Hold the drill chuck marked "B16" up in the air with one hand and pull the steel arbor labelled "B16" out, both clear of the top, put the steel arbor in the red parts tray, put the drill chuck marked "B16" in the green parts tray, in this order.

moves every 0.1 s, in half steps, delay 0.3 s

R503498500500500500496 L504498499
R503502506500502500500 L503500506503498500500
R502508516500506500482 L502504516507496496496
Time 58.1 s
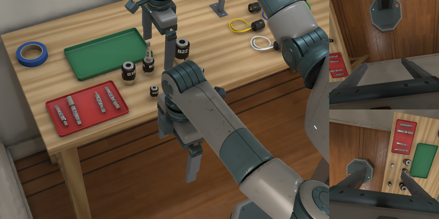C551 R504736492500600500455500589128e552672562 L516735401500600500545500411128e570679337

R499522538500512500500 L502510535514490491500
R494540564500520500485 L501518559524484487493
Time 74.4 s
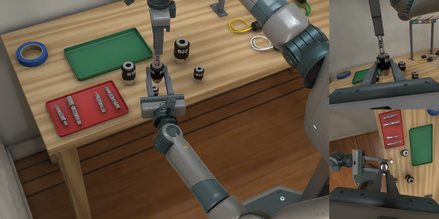C551 R504739498501600501488500599014e544697567 L503762502486499599599500514042e568773371

hold
hold
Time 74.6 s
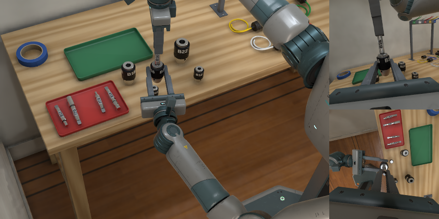C551 R504739498501600501488500599014e544696567 L503762502486499599599500514042e568773371

R504500499
R504500499
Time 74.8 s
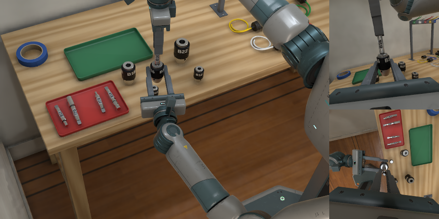C551 R504739498500600501488499599031e544696567 L503762502487499599599500513042e568772371

R504508499
R504520499
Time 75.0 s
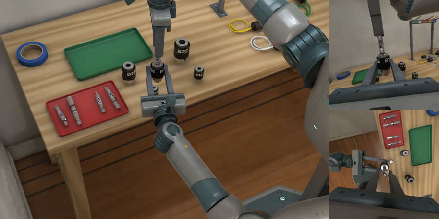C551 R504739498500600501488499599032e544696567 L503762503487499599599500513042e568772371

R504542499499500501500
R504560499
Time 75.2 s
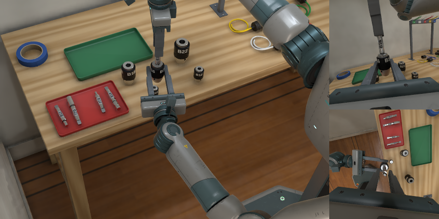C551 R504739498500600501488499599032e544696567 L503762503487499599599500513042e568772371

R504560499
R504548499
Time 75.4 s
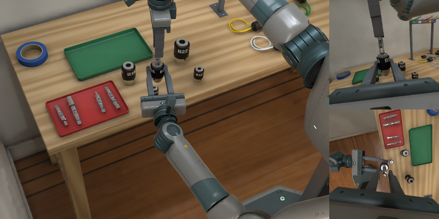C551 R504740497500600501488499599032e544697567 L503762502487499599599500513042e568772371

R504528499
hold
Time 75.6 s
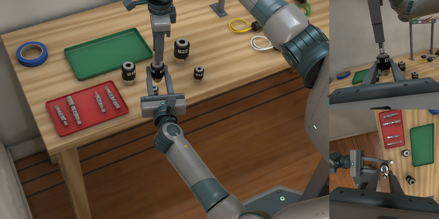C551 R504745497500600501488499599032e544699568 L503762502487499599599500513042e568772371

hold
hold
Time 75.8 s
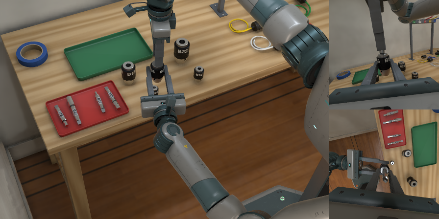C551 R504750498500600500488499599032e545702569 L503762503487499599599500513042e568772371

R503498497500500500468
hold
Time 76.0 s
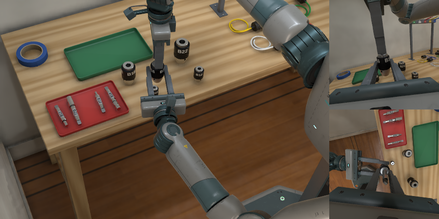C551 R504752498500600501488499599032e545702569 L503762503487499599599500513042e568772371

hold
hold
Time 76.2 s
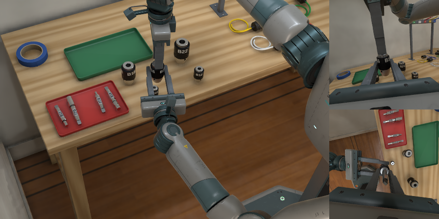C551 R504752498500600500488499599032e545702569 L503762502487499599599500513042e568772371

R504496499
R504486499
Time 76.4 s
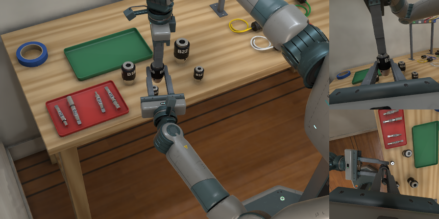C551 R504752498500600501488499599017e545702569 L503762502486499599599500514042e568772371

R504474499
R503474497
R503478497
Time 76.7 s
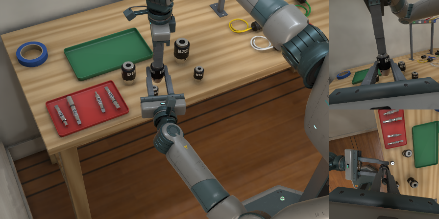C551 R504752498500600501488499599017e545702569 L503762502487499599599500513042e568772371

R503482497497500500500
R503484497
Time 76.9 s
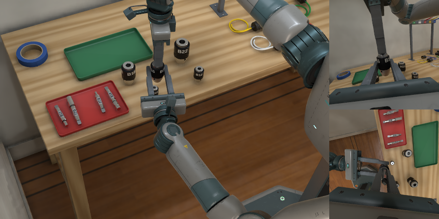C551 R504751498500600501488499599017e545702569 L503762502487499599599500513042e568772371

hold
hold
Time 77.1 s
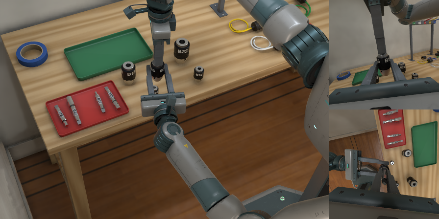C551 R504750498500600501488499599017e545701569 L504761502487498599599500513042e568772371

L504510499499500501514
hold
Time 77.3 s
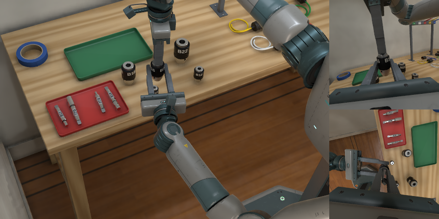C551 R504750498500600501488499599017e545701569 L503760502487498599599500513042e568772371

hold
hold
